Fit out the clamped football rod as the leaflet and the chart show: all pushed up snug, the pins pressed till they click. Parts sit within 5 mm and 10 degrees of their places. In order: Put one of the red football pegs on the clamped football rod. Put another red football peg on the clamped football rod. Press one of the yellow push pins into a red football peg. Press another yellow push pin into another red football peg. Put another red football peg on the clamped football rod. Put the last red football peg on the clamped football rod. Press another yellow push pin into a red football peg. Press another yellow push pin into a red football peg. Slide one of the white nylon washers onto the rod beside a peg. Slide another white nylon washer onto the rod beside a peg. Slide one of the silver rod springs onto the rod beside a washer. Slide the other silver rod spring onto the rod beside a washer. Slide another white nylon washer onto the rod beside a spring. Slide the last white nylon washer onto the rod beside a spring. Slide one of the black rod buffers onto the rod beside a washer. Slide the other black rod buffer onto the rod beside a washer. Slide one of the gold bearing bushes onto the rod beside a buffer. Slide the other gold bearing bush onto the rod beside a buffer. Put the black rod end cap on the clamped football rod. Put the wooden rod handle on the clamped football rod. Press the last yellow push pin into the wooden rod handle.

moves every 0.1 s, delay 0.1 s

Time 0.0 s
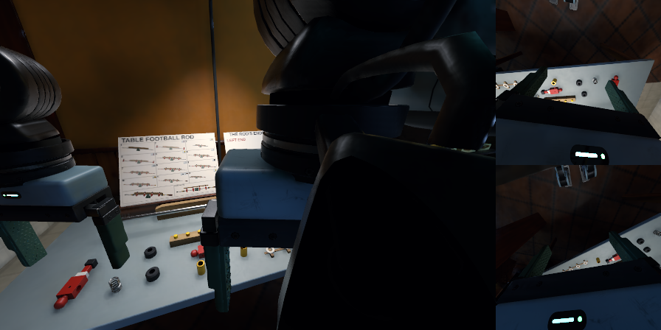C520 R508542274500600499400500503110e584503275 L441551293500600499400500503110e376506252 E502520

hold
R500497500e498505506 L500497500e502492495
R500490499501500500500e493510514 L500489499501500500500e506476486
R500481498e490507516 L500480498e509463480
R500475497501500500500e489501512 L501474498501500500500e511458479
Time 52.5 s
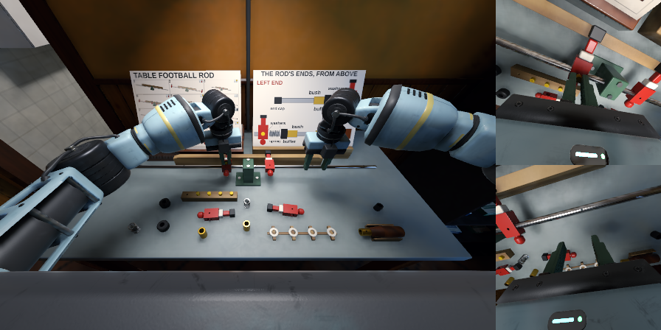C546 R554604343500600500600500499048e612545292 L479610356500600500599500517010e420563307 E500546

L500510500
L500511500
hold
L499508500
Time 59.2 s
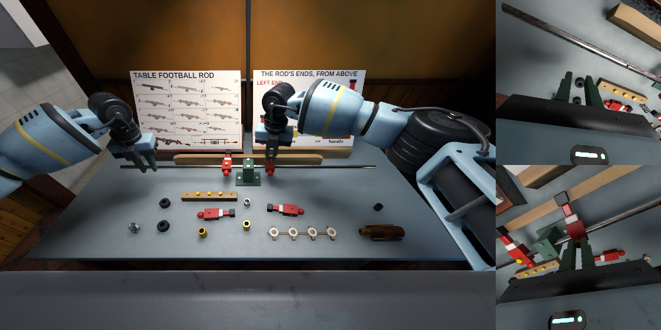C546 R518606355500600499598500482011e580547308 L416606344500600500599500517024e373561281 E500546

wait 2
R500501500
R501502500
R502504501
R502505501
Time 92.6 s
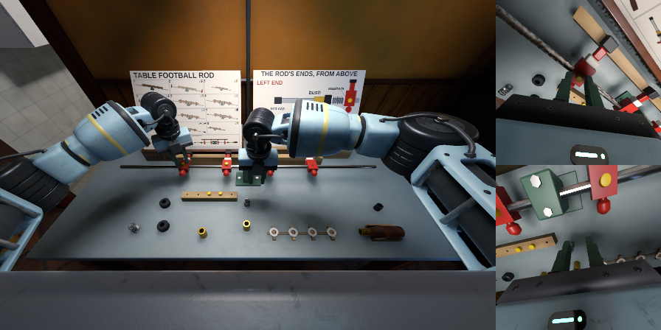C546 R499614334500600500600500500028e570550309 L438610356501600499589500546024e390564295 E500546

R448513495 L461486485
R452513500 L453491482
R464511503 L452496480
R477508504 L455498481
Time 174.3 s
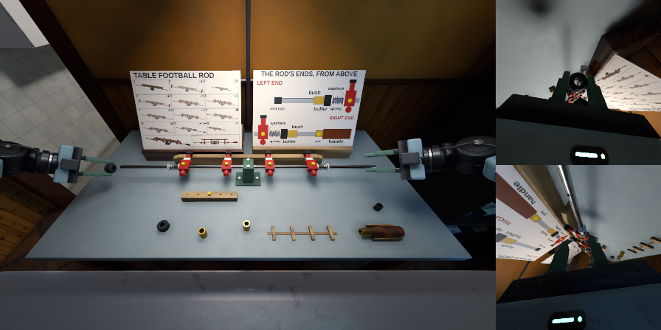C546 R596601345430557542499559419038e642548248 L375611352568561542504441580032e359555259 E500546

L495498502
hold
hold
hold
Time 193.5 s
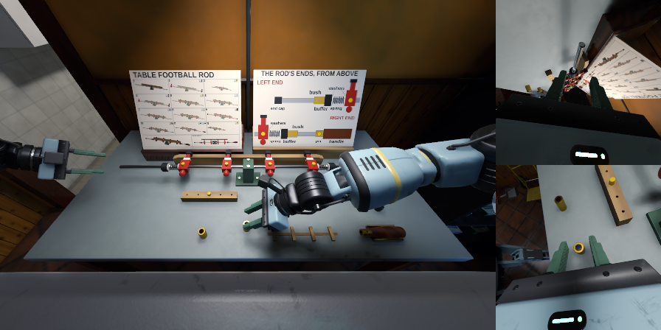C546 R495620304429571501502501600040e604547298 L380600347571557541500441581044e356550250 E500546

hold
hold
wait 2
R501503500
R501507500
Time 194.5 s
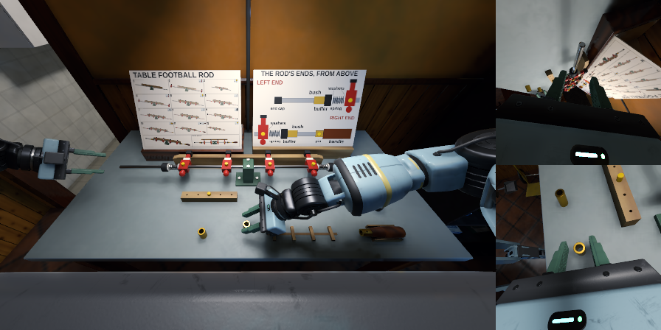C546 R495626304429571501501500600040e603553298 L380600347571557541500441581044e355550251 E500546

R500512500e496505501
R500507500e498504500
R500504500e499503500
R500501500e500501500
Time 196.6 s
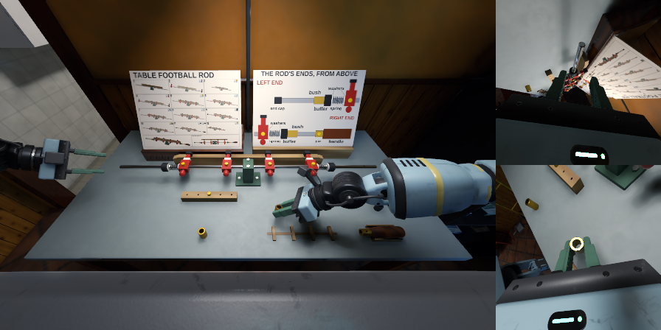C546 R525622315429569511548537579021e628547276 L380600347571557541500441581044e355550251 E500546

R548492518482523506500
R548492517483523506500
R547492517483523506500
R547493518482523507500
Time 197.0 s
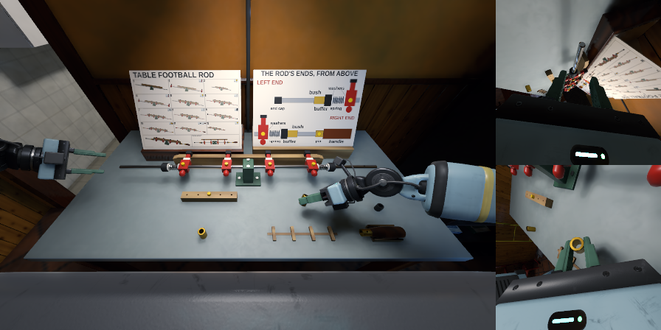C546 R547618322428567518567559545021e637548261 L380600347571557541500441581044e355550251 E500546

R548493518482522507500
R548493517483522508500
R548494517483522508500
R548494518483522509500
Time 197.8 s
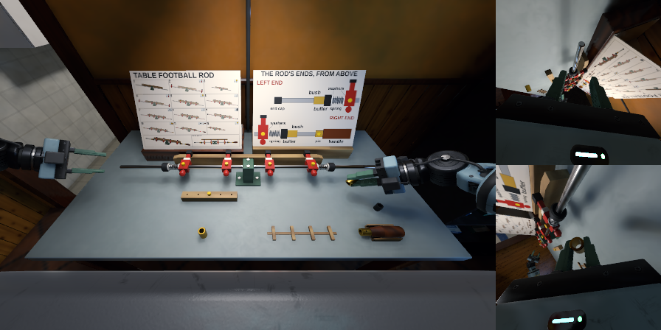C546 R590613339428562532551578462021e641548251 L380600347571557541500441581044e356551251 E500546

R548494517483520512500
R548496517484520512500
R547497517484519511500
R542497516485517511500
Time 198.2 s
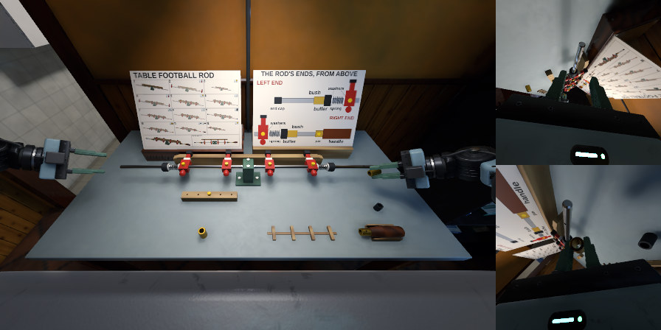C546 R611611346429559538520569431021e640550255 L380600347571557541500441581044e356550251 E500546

R531498512489513508500
R520500507493509505500
R509500503
R503499501499501501500
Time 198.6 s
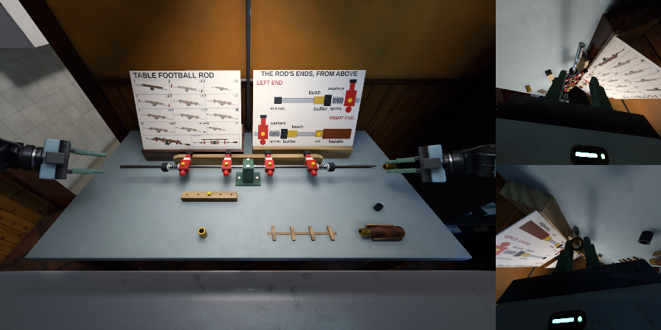C546 R623611351429557542500559419021e638551259 L380600347571557541500441581044e356550251 E500546

R500500500500500500500
hold
R500500500
hold
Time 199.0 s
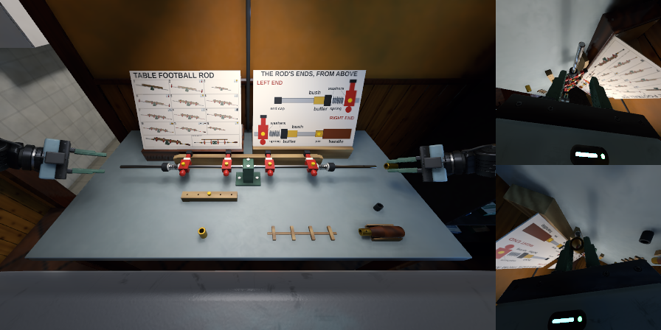C546 R623611351429557542500559419021e638551260 L380600347571557541500441581044e356550251 E500546

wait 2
R499503502
R499507505e496500509
R498512509
R498514512
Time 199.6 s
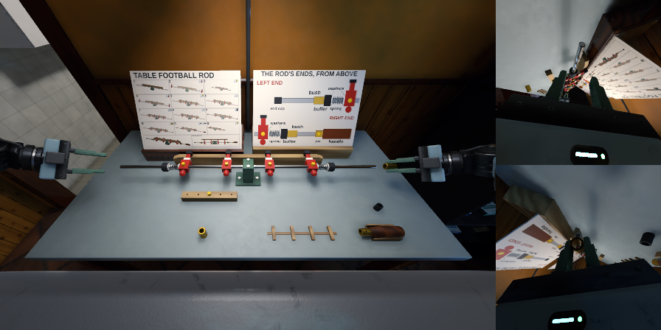C546 R623613352429557542500559419021e636552263 L380600347571557541500442581044e355551251 E500546

R496512510
R495508507
R494503503
R493501500
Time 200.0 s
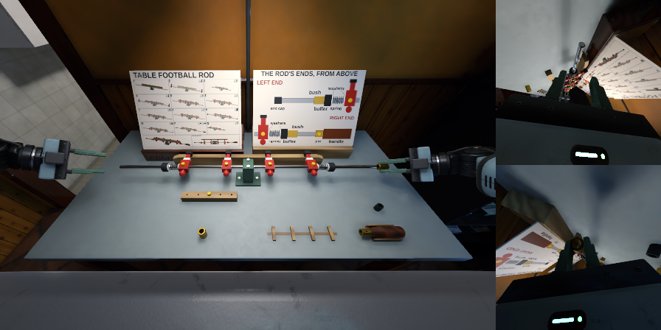C546 R621617356429557542500559419021e634554267 L380600347571557541500441581044e355550251 E500546

R495500500
R497500500
hold
hold
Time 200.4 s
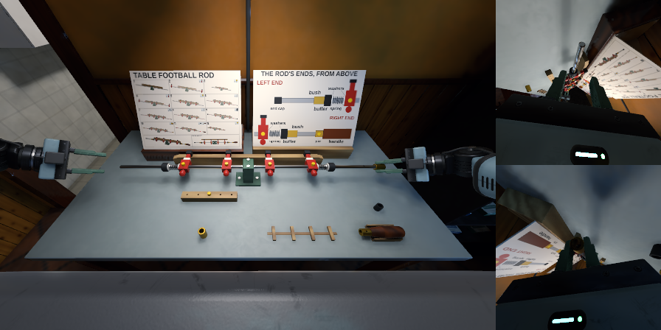C546 R619617356429557542500559419021e634554266 L380600347571557541500441581044e355550251 E500546

R493500500
R484500500
R472500500
R462500500
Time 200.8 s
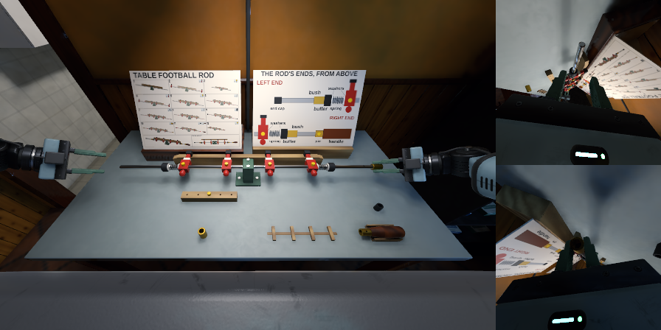C546 R614617356429557542500559419021e635552265 L380600347571557541500441581044e355550251 E500546

R455499500
R453500500
R454500500
R457500500e497494506
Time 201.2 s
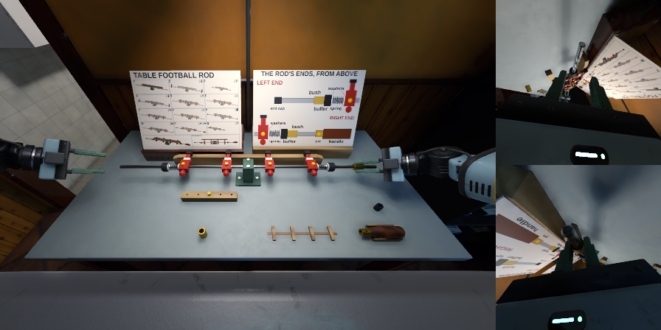C546 R594617356429557542500559419021e636551264 L380600347571557541500441581044e356550251 E500546

R466500500
R476499500
R486500500
R494500500
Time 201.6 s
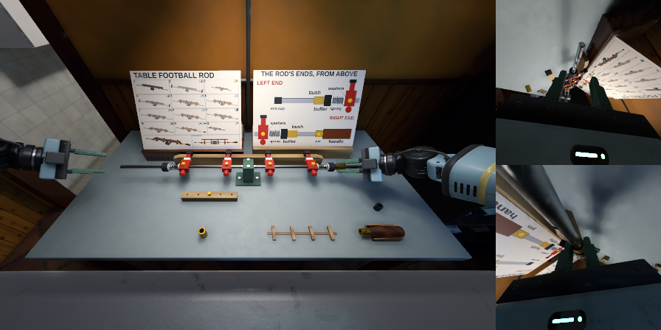C546 R581617356429557542500559419021e635549266 L380601347571557541500441581044e356551251 E500546

R497500500
hold
hold
R499500500 L506501497503504503500
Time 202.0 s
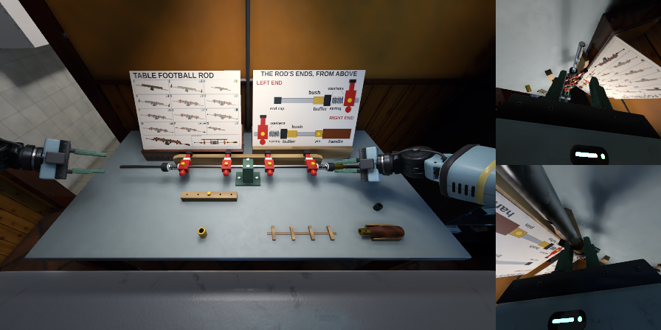C546 R580617356429557542500559419021e635549266 L380600347571557541500441581044e355551251 E500546

R500500500499500500513 L514501493508510506500
L525502486514518510500
L534504481518524514500
L540505479521527515500
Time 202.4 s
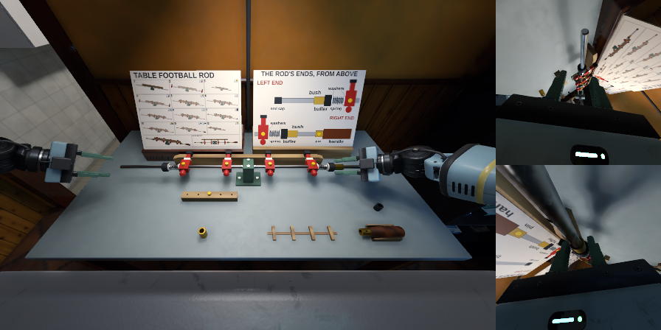C546 R581617356429557542500558419034e635549266 L390602342572561534529429565044e355550248 E500546

L542507477522529515496
L542508477522531514500
L540508478522531512500
L540508478522531511500
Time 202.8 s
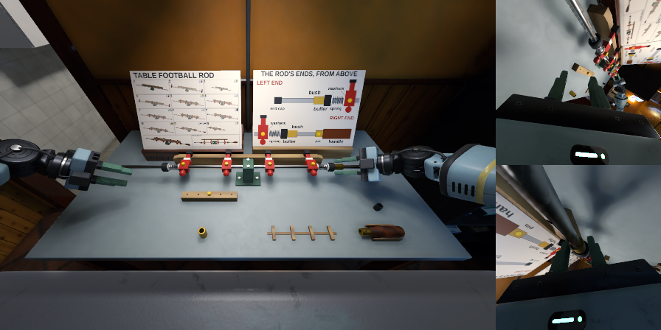C546 R581617356429557542500558419034e635549266 L409605332572566523564425517040e354550246 E500546

R501499499 L541508478522532509500
R501496497 L541509478521532508500
R503492494 L540510478521532507500
R508485490 L540509478522533505500e503503512
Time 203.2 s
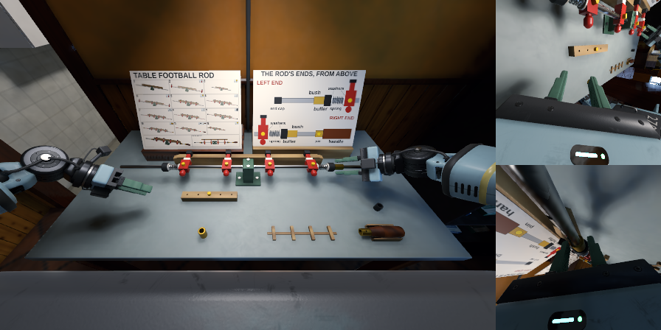C546 R581616355430557542500559419034e636548264 L427609322571570510567438459040e355552249 E500546

R515479486 L541510477522533504500e505502516
R526479486 L541510477522533502500
R537480488 L541510478522534501500
R545484490500500501500 L540512478521534500500
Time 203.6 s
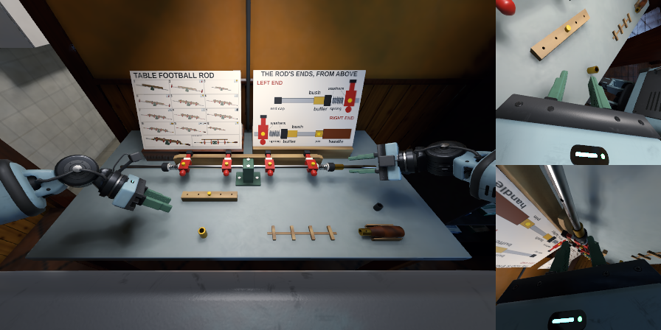C546 R593607349430558542500559419034e640545255 L445613312570571497535462414040e358554257 E500546

R547486492 L540512478521533498500
R546489492 L538512479520532497500
R543491493 L535512481519530497500e514510525
R532495494 L526509485515523497500
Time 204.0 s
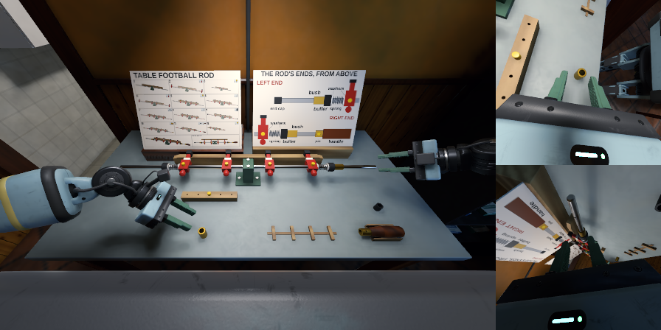C546 R613601346429557542499559419034e642546249 L462619302569571485487491401040e363559267 E500546

R520497497 L516507491509514497500
R509499499 L508503496504507498500
hold
hold
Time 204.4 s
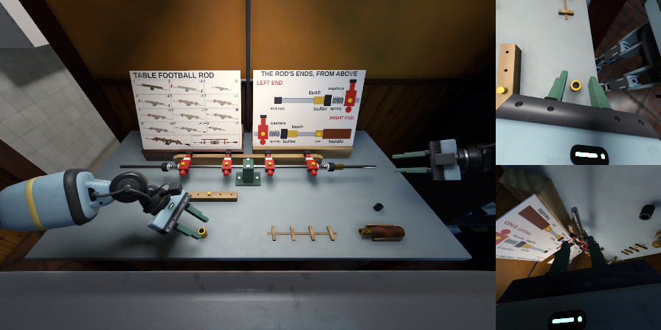C546 R618601345429557542499559419034e642546249 L466620300568571481473500404040e366561270 E500546

R500500500
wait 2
L499504500
L499508500
L500512500
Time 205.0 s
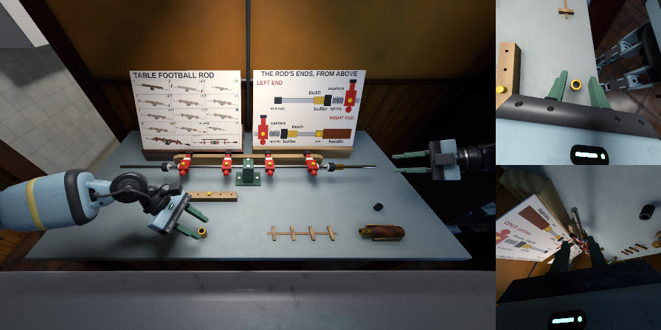C546 R618601345429557542499559419034e642546249 L466622300568571481474500404040e366562270 E500546

L500516500
L500518500
L500517500
L500512500
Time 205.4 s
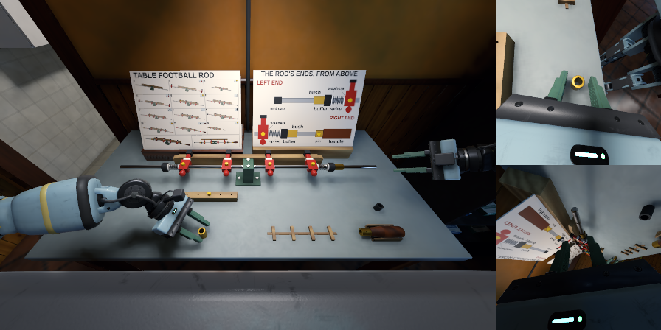C546 R618601345429557542499559419034e642546249 L466629300568571481473500404040e367565271 E500546

L500507500
L499504501
hold
L500500500
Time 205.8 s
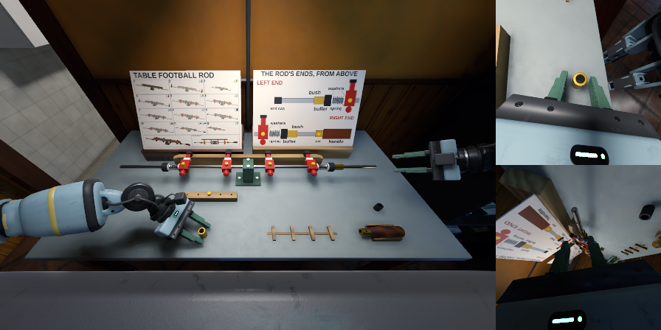C546 R618600345429557542499559419034e642546249 L466631300568571481474500404040e367566271 E500546

L500499500500500500460
hold
L500500500
hold
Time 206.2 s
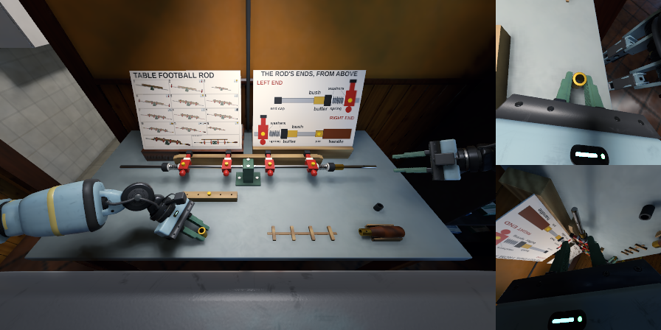C546 R618600345429557542499559419034e642546249 L466631300568571481474500404022e367566271 E500546

hold
hold
L498497501499498501500
L494492503497495501500
L483487510491486502500
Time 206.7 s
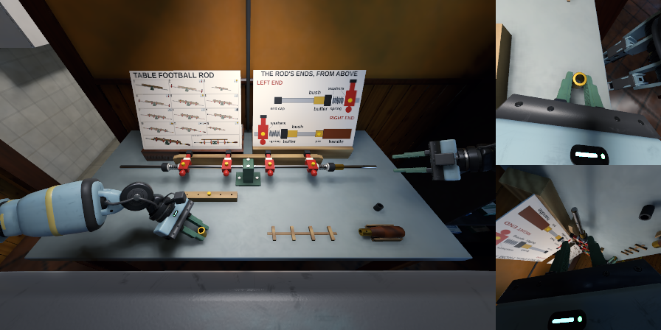C546 R618601345429557542499559419034e642546249 L464630300568571482477498403022e366565270 E500546

L471485517485477503500
L462485522481470503500
L457487524479467503500
L456488526478465502500e488484479
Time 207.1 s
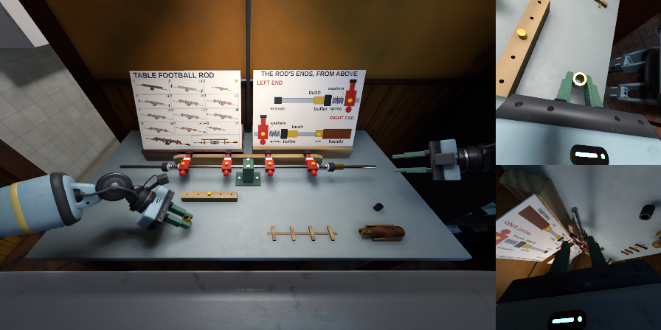C546 R618600345429557542499559419034e642546249 L449623310570571493520471406022e360559261 E500546

L455489526478465501500
L455489526477465499500
L455490526477465497500
L455491526478466495500
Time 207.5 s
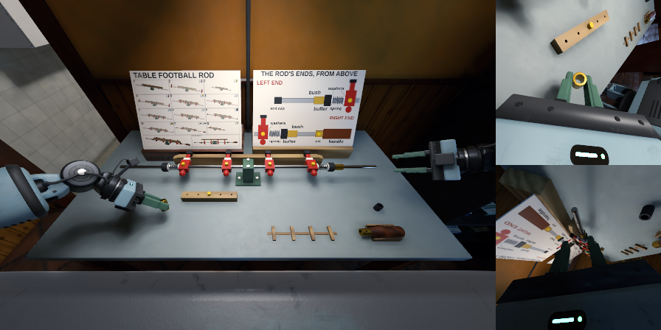C546 R618601345429557542499559419034e642546249 L429619321571570506561443445022e356554253 E500546

L455491526478467494500
L455490526477467493500
L456491526477467492500
L456492526477467490500
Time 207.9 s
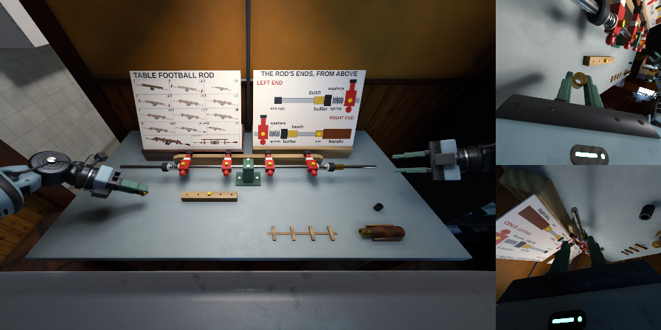C546 R618600345429557542499559419034e642546249 L409615333572567519568427503022e356553250 E500546

L455492526477468488500
L454492526478468487500
L455493526478469486500e503499511
Re500498501 L456494525478470485500e505500516
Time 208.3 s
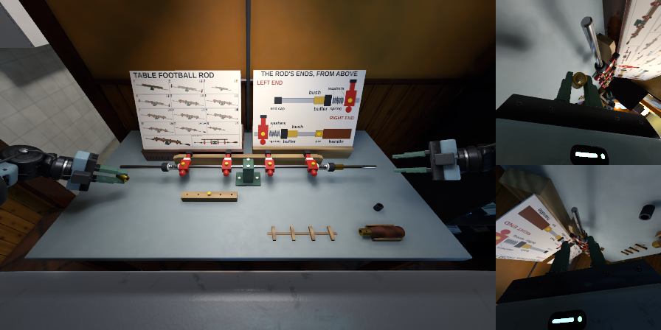C546 R618600344429557542499559419034e642546249 L389611344572562532538427557022e357553253 E500546

L458495524479472484500
L468497518484479487500
L480501512489487492500
L491500506495493496500
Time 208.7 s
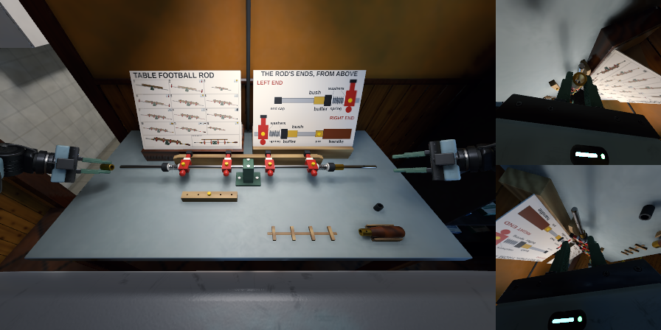C546 R618601344429557542499559419034e642546249 L375610352571557541502440580022e360555261 E500546

L497500501499498499500
hold
hold
hold
L501503503
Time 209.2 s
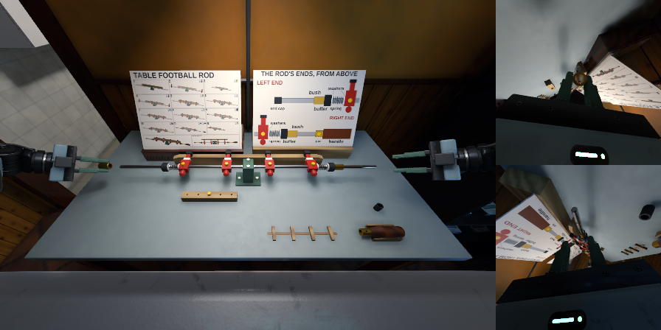C546 R618600345429557542499559419034e642546249 L374610353571557541500441581022e360555261 E500546

L502507505
L502512508
L502515511
L505513509
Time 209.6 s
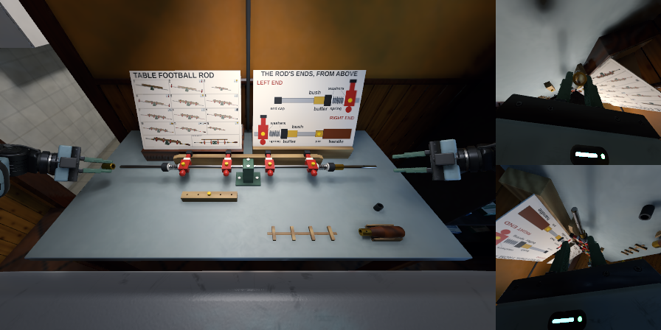C546 R618600345429557542499559419034e642546249 L374614355571557541500441581022e362558266 E500546

L506508506
L506503502
L506501500
L505500500
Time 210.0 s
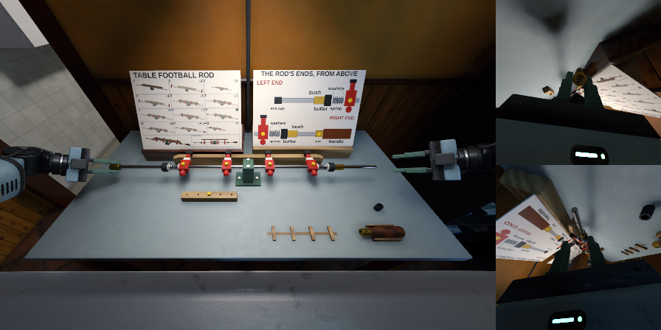C546 R618600345429557542499559419034e642546249 L377617358571557541500441581022e363559267 E500546

L504500500
hold
hold
hold
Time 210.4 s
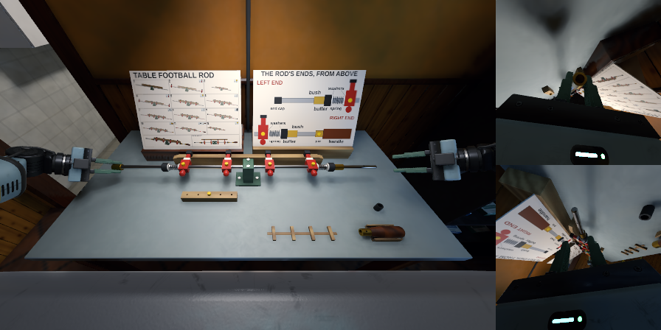C546 R618600345429557542499559419034e642546249 L378617358571557541500441581022e363559267 E500546

L507500500
L516500500
L528500500
L538500499
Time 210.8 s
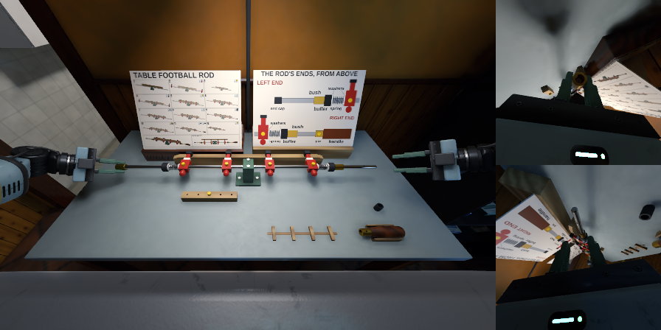C546 R618600345429557542499559419034e642546249 L385617358571557541500441581022e362558265 E500546

L545500499
L547500500e499494500
L546500500
L543500499
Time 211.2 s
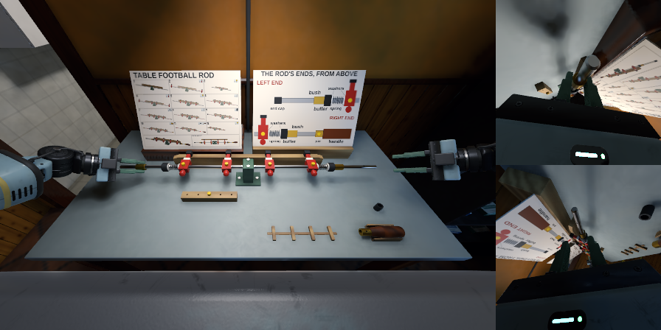C546 R618601345429557542499559419034e642546249 L405617358571557541500441581022e361556264 E500546

L534500499
L524500500
L513500500
L506500500
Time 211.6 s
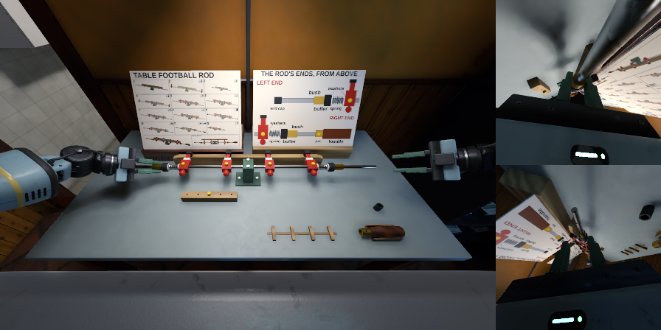C546 R618601345429557542499559419034e642546249 L416617358571557542500441581022e362555265 E500546

hold
hold
hold
R500502498503495497500 L502500499
R499503495508490494500 L501500499500500500512
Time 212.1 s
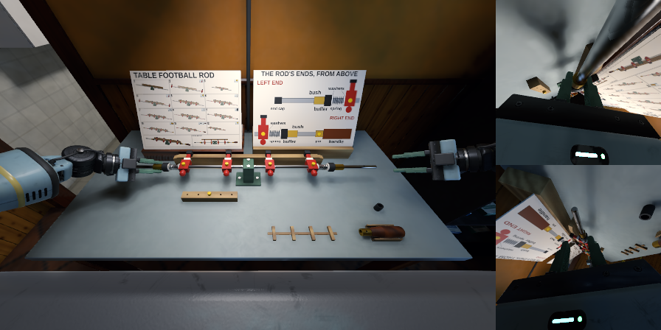C546 R618601344429557542500559419034e642546249 L416617358571557542500441581022e362555265 E500546

R497506492514483490500 L500500500
R496509489518476486500 L500500500
R496510489521472485500
R496510489522470486507
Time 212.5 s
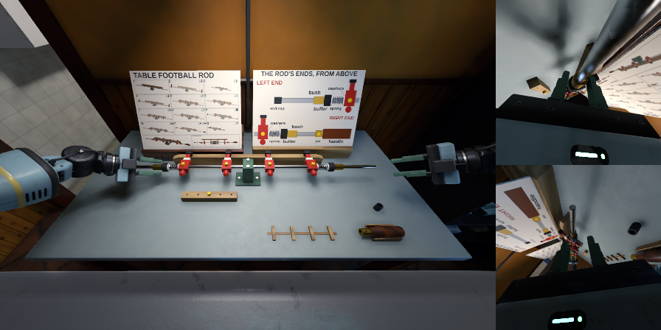C546 R617604341428560533533573440034e641547250 L416617358571557542500441581034e362555265 E500546

R495511488522470487500
R495511488523469488500
R496511488523469489500
R496511489523469491500 L500499500
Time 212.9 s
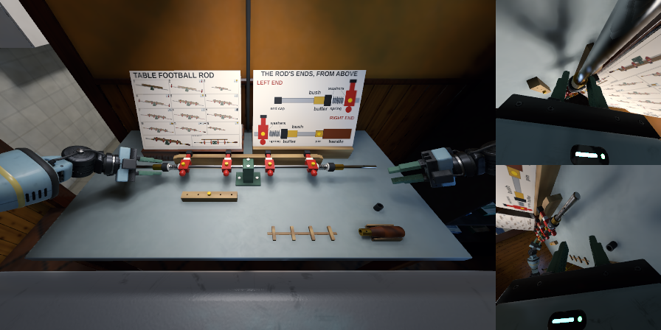C546 R615608335426564521564576490041e641548252 L416617358571557542500441581034e362555265 E500546

R496511489523468493500e497501507 L499497498
R496511488523468494500e497499508 L498493495
R496509489523468496500e497502507 L496488491
R496510489523468497500 L495485488
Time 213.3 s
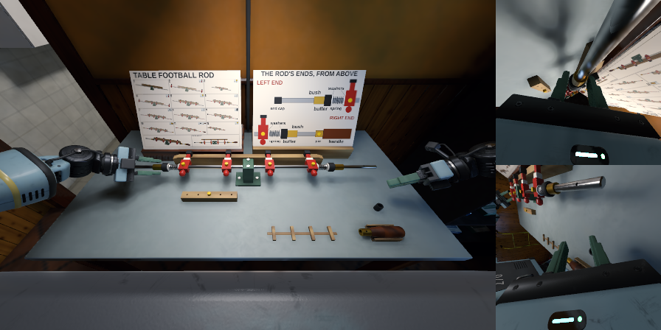C546 R613613330426566508561563547041e640549255 L416615356571557542500441581034e360554262 E500546

R496512488523468498500 L497488489
R496510489524468500500 L498490494
R496511489523468501500 L499496497
R497511490523469502500
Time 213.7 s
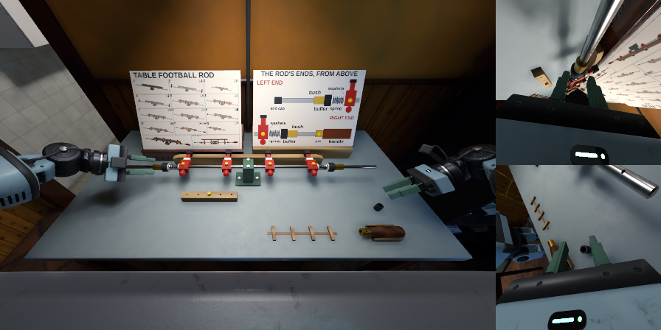C546 R612618325425566495527538589041e638552258 L414610352571557542500441581034e358552259 E500546

R497510490522470504500
R497509490521471505500
R498507493516478504500
R498505496510486503500
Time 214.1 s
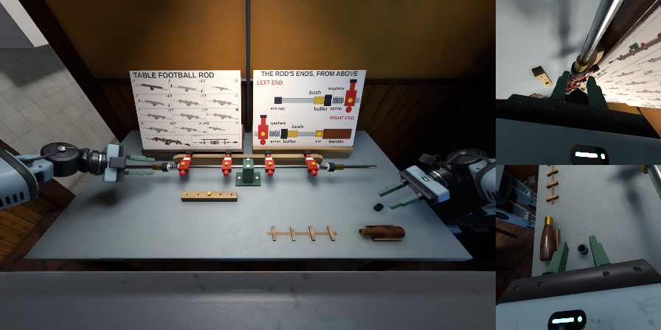C546 R610622321426565483484507598041e637555260 L414610352571557542500441581034e358552259 E500546

R499503498505493501500
hold
R500500500500500500500
hold
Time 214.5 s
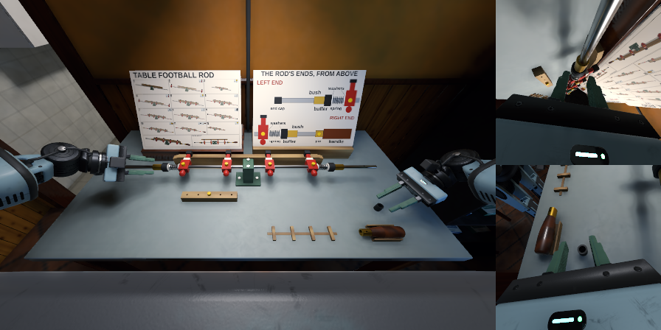C546 R610623320426565481475500597041e637555261 L414610352571557542500441581034e358552259 E500546

hold
R500502500e499498503
R500505501
R499510502
R499515502
